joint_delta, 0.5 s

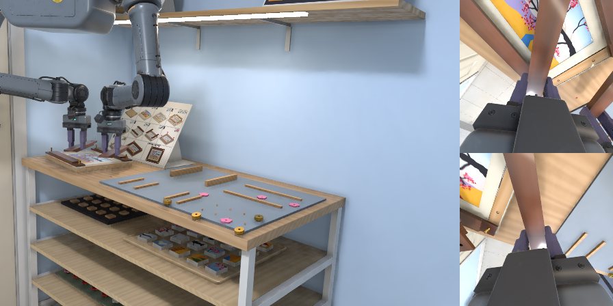R joints -17 19 -46 113 1 -88 36, 198 -61 89, 0 0 -100, 21 -98 0, 35. L joints -21 16 -37 114 18 -87 34, 230 110 88, 0 0 -100, 21 -98 0, 35. Torso joints 619. Base. Camera -1186 -903 402, 95 26 -18, 28 -96 6

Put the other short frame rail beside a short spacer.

R546472449465562485604465 L484448622494424492352490 B500500500
